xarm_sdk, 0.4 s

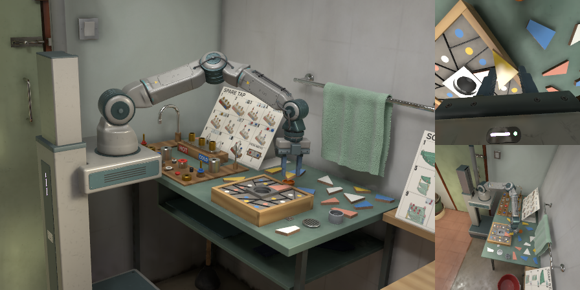R 499 -445 100, -1 -1 -100, 86 -50 0, 40. Base. Camera -771 -1617 717, 60 75 -29, 79 -62 3
arm.set_servo_cartesian([498.6, -444.8, 99.8, -179.8, 0.5, 59.8])
arm.set_gripper_position(310)
base.move(0.0, 0.0, 0.0)

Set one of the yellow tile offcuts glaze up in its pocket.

arm.set_servo_cartesian([471.5, -521.1, 88.1, -180.1, 0.5, 47.3])
arm.set_gripper_position(281)
base.move(-0.2, 0.0, 0.0)
